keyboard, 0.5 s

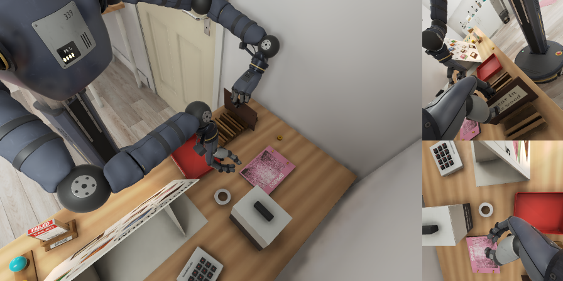R 94 626 337, 87 48 -14, -50 86 -13, 19, tips 15 30 124, 24 63 125, 6 64 126, -10 40 66, -22 39 59. L 134 622 616, 7 99 -7, 76 -1 65, 14, tips 15 -32 124, 23 -62 125, 6 -61 125, -10 -40 66, -21 -39 59. Base. Camera 743, 3 82 57, 100 -3 0

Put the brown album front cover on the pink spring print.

R> a1 f3 w1 k4 q1 l3 L> f1 x10 thumb 0 -5 0 index 0 5 0 middle 1 5 0
